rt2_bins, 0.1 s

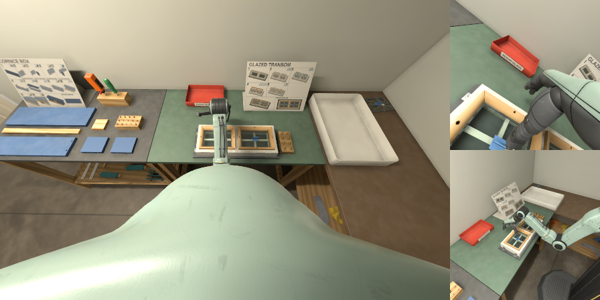R 656 40 113, -5 0 -100, 100 -3 -5, 115, tips 20 -13 148, 31 126 149, 8 122 150, -14 49 79. Base. Head 0 62. Camera 95 0 814, 47 0 -88, 0 -100 0

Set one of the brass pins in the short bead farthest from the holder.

0 127 126 129 128 128 128 15 128 130 128 128 125 128 128 123 128 128 128 128 128 128 128 128 128
